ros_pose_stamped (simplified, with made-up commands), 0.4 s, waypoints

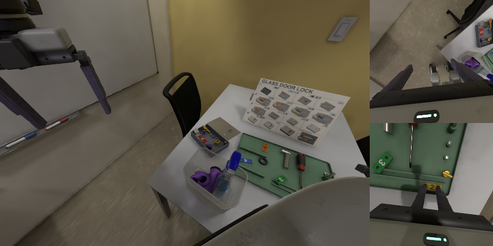R 37 -582 20, 0 0 -100, -80 -60 0, 31. L 465 121 407, 0 0 -100, 0 -100 0, 128. Base. Head -23 43. Camera 146 -32 596, 67 -29 -68, -39 -92 0
right_pose: {position: {x: 0.0373, y: -0.5816, z: 0.0203}, orientation: {x: 0.895, y: -0.447, z: 0.001, w: 0.001}}
right_gripper: {position: 0.0309}
left_pose: {position: {x: 0.4648, y: 0.1211, z: 0.4066}, orientation: {x: 1.000, y: 0.001, z: 0.000, w: 0.000}}
left_gripper: {position: 0.1280}
base: {forward: 0.0000, left: 0.0000, turn_left: 0.000}
head: {pan: -0.401, tilt: 0.750}

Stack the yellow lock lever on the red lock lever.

right_pose: {position: {x: 0.0380, y: -0.5819, z: 0.0414}, orientation: {x: 0.895, y: -0.446, z: 0.002, w: 0.001}}
right_gripper: {position: 0.0709}
left_pose: {position: {x: 0.4648, y: 0.1211, z: 0.4069}, orientation: {x: 1.000, y: 0.001, z: 0.000, w: 0.000}}
